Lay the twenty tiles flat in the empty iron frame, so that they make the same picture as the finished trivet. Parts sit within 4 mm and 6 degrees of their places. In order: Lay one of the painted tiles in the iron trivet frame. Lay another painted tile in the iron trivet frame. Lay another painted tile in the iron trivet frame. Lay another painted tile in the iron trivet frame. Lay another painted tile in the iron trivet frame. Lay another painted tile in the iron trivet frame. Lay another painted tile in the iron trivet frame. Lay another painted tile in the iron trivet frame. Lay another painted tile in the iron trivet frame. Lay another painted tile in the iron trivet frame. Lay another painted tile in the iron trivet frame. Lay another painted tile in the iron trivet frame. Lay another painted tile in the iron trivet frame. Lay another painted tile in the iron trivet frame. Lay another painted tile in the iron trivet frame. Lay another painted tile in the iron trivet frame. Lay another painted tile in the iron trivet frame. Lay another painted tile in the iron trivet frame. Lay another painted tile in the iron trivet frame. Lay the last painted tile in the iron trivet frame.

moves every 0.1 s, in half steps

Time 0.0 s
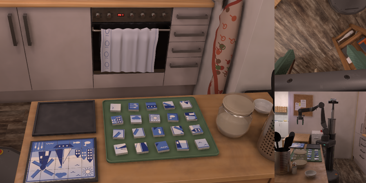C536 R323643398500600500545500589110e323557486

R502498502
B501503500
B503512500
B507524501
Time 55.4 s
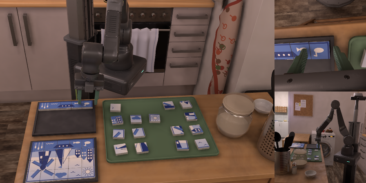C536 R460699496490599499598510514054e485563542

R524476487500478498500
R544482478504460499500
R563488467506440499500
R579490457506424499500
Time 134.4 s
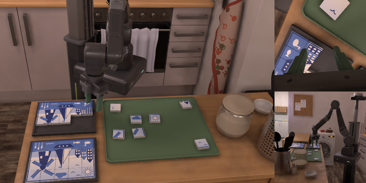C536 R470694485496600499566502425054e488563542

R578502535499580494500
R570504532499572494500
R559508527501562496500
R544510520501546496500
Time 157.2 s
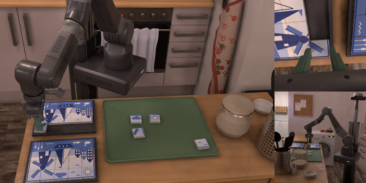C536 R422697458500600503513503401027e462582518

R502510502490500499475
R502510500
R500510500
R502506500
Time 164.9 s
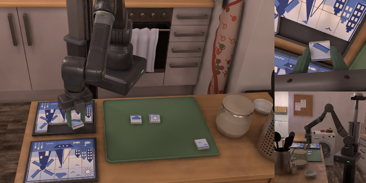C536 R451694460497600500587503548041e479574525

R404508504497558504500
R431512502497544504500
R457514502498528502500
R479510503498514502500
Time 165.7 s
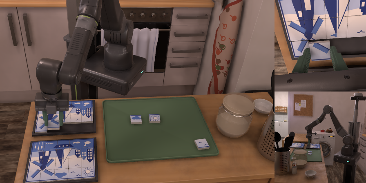C536 R434697460495600499599505514041e470577522

R502498502
hold
R504498503
R504498501
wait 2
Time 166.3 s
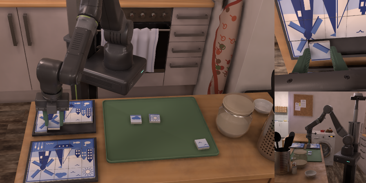C536 R434697460495600499599505514041e470577522

R502498502
hold
R500502502500500502500
R498508502499500504500
R498512502497500506500
R494510501497500506500
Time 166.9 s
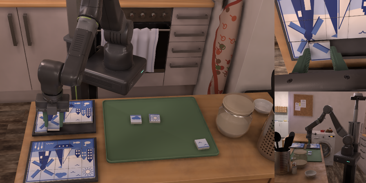C536 R434699460492600498599508514041e470577521

R494508501499500504500
R496508501
R498506502500500502513
hold
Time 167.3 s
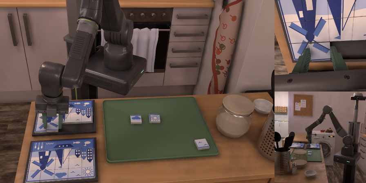C536 R433701460490599498599510514041e470578520

R502498502
hold
hold
hold
R504486503
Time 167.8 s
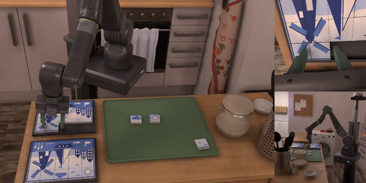C536 R433701460490599498599510514054e470578520

R508476503500496500500
R523476505502480498500
R539482510504460499500
R555488512506438499500
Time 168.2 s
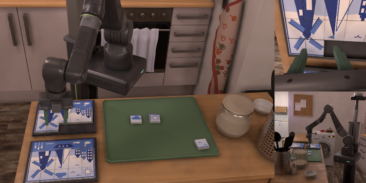C536 R437696461491600498595509529054e473575523

R566490516508424499500
R574490517508414499500
R580492520506408499500
R584492520507404497500
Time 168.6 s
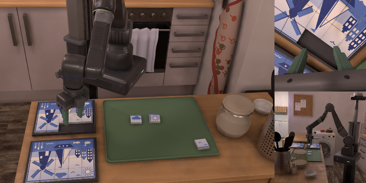C536 R453695465492600498559506581054e481571528

R584494520508404497500
R584496518507404497500
R584498518507404497500
R582498520504404499500
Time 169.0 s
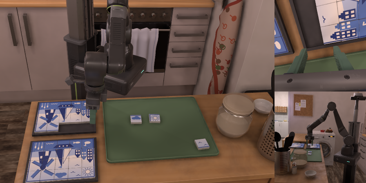C536 R472694469495600499489500599054e489569532

R582498520505404497500
R582500520505404497500
R582502518503404496500
R582502518503404496500
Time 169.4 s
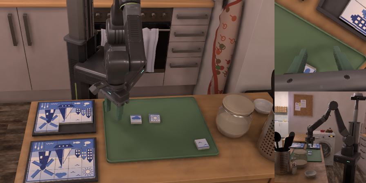C536 R490694473497600499425498566054e496567536

R580504520503406496500
R572506518503416496500
R562506515503428496500
R545508510500446498500
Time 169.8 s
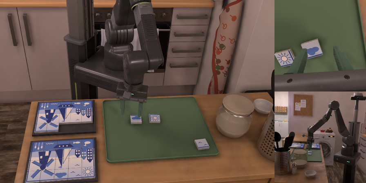C536 R506695476499600500400499507054e503567537

R529508508500466498500
R513504506500484498500
hold
hold
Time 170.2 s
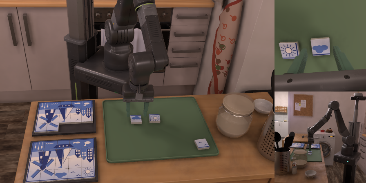C536 R510697477500600500400500491054e505567537

hold
hold
hold
R498500502
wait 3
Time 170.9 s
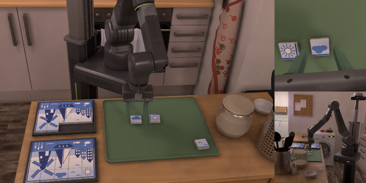C536 R509697477500600500400500491054e505568537

R500510502
R500522502
R500524502
R500516502500500500483
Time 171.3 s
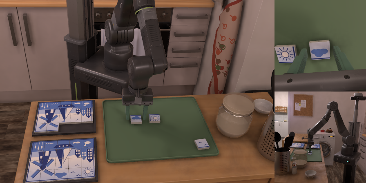C536 R509701477500600500400500491054e506569534

R500506502
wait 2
R500500502
hold
R500496502500500500496
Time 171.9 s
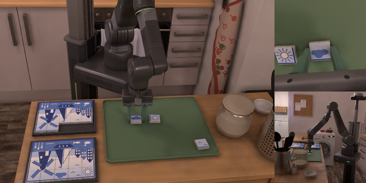C536 R509702477500600500400500491041e506570533

R498484502
R494470501500504500500
R482470499498522500500
R468480495500542502500
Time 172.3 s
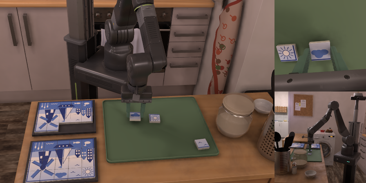C536 R508697477500600500400500499041e504568536

R455486491500560502500
R445488488500574502500
R437490487498586502500
R431492486498592502500
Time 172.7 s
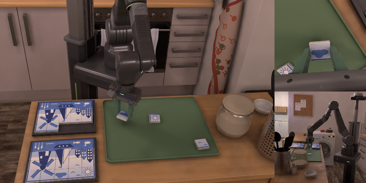C536 R496695474499600500414499551041e499567536

R431494486498596502500
R431496486497596504500
R431496486497596504500
R431496486498596502500
